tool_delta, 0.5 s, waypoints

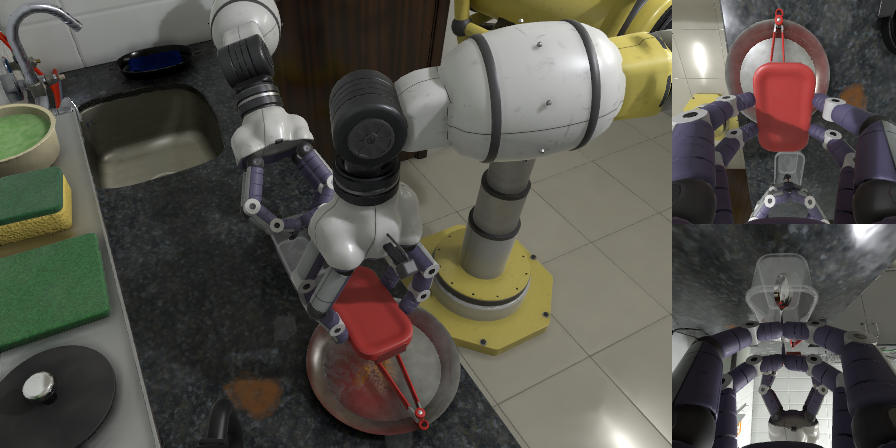R -68 723 675, 31 65 -70, 91 0 40, 0, tips 30 -11 210, 29 8 209, -29 12 209, -29 -13 211. L 43 686 485, 3 100 -6, -90 0 -44, 91, tips 29 58 234, 29 -59 234, -29 -58 234, -29 58 234. Camera 1663, 0 72 69, 100 0 0

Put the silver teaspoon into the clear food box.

R511500507500494501500t500505497i500492496m500484491r500521484 L500500500500500500485t500477496i500535492m500535492r500466493
